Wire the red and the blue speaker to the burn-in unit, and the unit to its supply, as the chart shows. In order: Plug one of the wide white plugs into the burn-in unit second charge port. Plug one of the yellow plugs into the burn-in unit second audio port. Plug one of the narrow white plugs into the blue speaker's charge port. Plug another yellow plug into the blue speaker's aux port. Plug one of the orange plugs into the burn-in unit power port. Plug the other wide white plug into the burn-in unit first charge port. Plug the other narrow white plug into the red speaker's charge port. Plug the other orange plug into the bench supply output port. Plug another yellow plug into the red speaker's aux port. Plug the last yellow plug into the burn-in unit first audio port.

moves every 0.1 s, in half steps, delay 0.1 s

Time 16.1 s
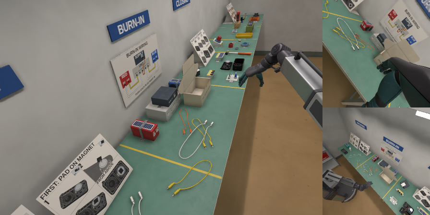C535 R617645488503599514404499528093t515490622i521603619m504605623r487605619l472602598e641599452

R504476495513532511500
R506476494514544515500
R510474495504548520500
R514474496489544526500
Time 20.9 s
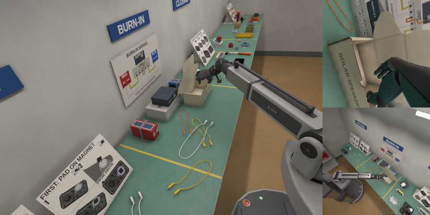C535 R558662542512582555402500521043t516519622i521578623m504576623r488578620l472579607e586620488

Rt500510498i500496500m500498499
Rt500499500i500501500m500501500
Rt500498500i500499500
Rt500495501i500499500m500501500r500499500
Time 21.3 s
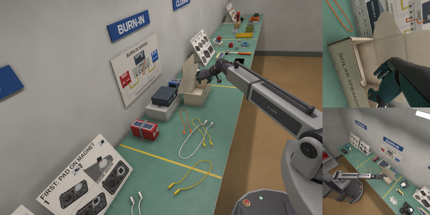C535 R558662542512582555402500521044t515519621i521579623m504577623r488578620l472579607e586620488

R499500502i500499500m500501500
hold
hold
hold
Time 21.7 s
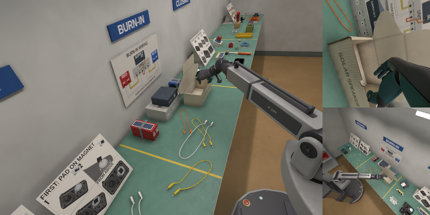C535 R558662543512582555402500522045t515518622i521578623m504577623r488578620l472579607e586620488

R507514492
R515530488
R512540489
R506544496
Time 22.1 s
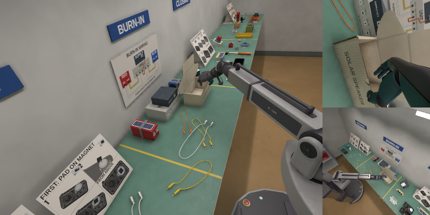C535 R561668541512582555402500522045t515518622i521578623m504577623r488578620l472579607e589624486

R501546498
R498544499t500502500i500495500m500498500r500498500l500498500
R496542499t500505500i500491500m500495500r500494500l500495501
R496534499i500491500l500495501
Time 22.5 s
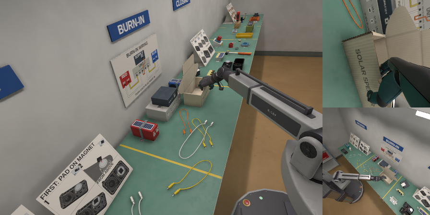C535 R561677541512582555402500521040t515520622i521573623m504575623r488575620l472577607e589633486

R498520499t500504500m500495500r500494500l500493501
R498506499t500504500m500495500r500495500
Rt500504500m500495500
Rt500504500i500498500m500495500r500496500
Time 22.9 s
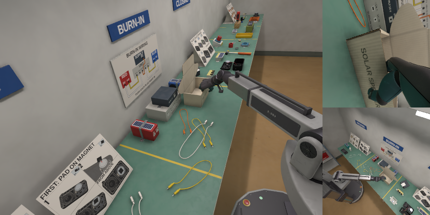C535 R561680541512582555402500522029t515525622i521568623m504569623r488569620l472570608e589635486

Rt500504500i500494499m500495500r500494500
Rt500505500i500492499m500495500r500494500
Rt500505500m500495500r500494500l500505500
Rt500505500m500495500r500494500
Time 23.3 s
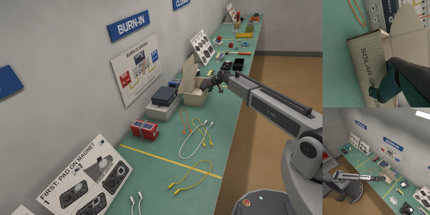C535 R561680541512582555402500521017t515530622i521561622m504563623r488562620l472571608e589635486

Rt500505500i500497499m500495500r500494500
Rt500505500i500496499m500495500r500494500
Rt500504500i500497499m500495500r500494500
Rt500504500i500502501m500495500
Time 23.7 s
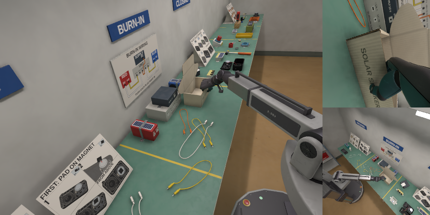C535 R561680541512582555402500521007t516535622i521557621m504557623r488555620l472575608e589635486

Rt499504500m500495500
Rt499500500i500502501
Ri500498500
Ri500496499
Ri500495499
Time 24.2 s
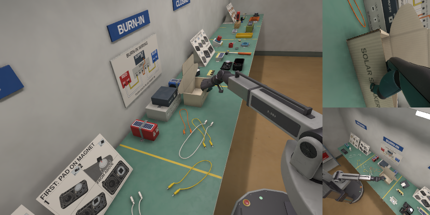C535 R561680541512582555402500521004t515537622i521559622m504552623r488552620l472575608e589635486

Ri500496499
Ri500497499
Rt501507497m500498499r500497500
R498496499t503520491i499492497m500495497r500496500
